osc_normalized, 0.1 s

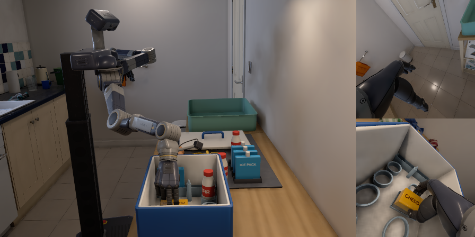R 284 -838 74, 0 1 -100, -19 -98 -1, 42, tips 15 18 124, 23 75 125, 6 75 125, -10 43 56, -22 42 50. L 162 627 274, 0 0 -100, -71 -71 0, 96, tips 15 12 123, 21 -106 124, 4 -106 125, -13 -107 122, -28 -104 102. Base. Camera 176 -1744 612, 14 95 -27, 99 -16 -4

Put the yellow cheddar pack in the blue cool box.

[-0.002, 0.009, -0.030, -0.005, -0.004, 0.006, 0.43, 0.000, 0.000, 0.000, 0.000, 0.000, 0.000, 0.000, 0.000, 0.000, 0.000, 0.000, 0.000, 0.000, 0.000, 0.000, 0.000, 0.000, 0.000, 0.000, 0.000, 0.000, -1.00, 0.000, 0.000, 0.000, 0.000, 0.000, 0.000, 0.000, 0.000, 0.000, 0.000, 0.000, 0.000, 0.000, 0.000, 0.000, 0.000, 0.000, 0.000]
